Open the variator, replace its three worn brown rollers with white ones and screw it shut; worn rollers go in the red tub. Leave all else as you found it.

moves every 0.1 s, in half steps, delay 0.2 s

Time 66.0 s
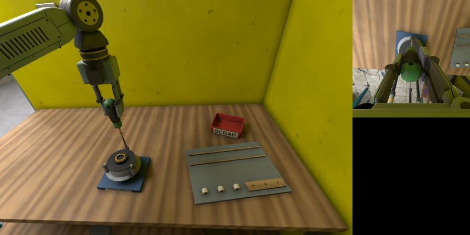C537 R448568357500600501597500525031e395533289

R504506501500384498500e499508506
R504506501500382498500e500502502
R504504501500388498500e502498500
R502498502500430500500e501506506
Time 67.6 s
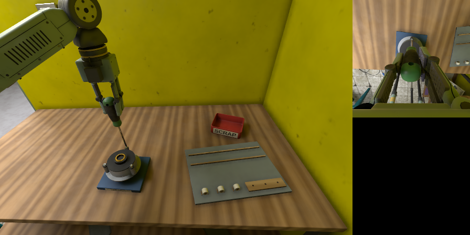C537 R448566357500600500595500469031e394541295

R499500504500618500500
R501498504500614500500e504494499
R503500504500614500500e504496501
R502500502500616500500e502498502
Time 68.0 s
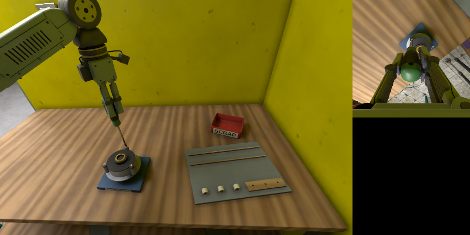C537 R448566358500600500547500411031e395542295

R502500502500616500500e502498502
R502500502500614500500
R502500502500616500500e502498500
R502500502500616500500
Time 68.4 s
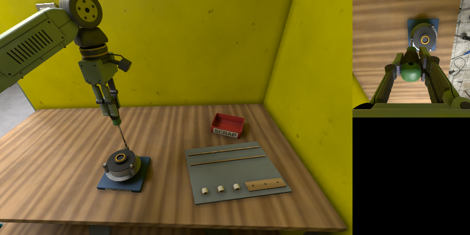C537 R448566359500600500453500412031e395542296

R504498499500614500500e502498500
R504502499500614500500e500498498
R504502497500608500500
R502508498500570500500
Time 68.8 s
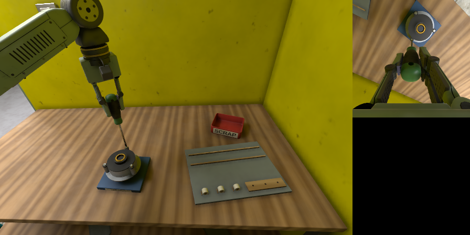C537 R449567359500600500402500478031e395542296

R502512500
R500508500500504500500
hold
hold
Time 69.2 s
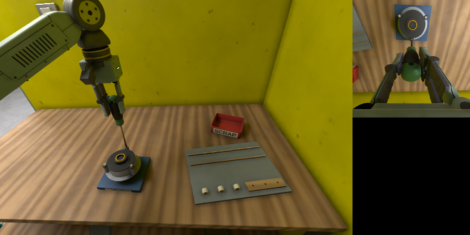C537 R449568359500600500400500509031e395544297

R498506502500452500500
R498506502500402500500
R496506503500384500500
R496506501500384500500e499468480
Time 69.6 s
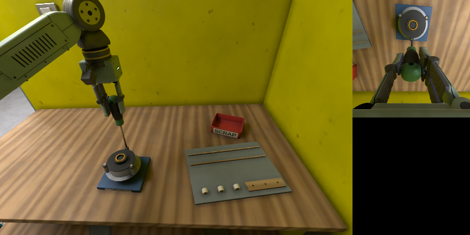C537 R449568359500600500403500474031e395542295

R496506501500382500500
R496506499500380500500
R498506498500382500500
R498506498498380498500e499490490
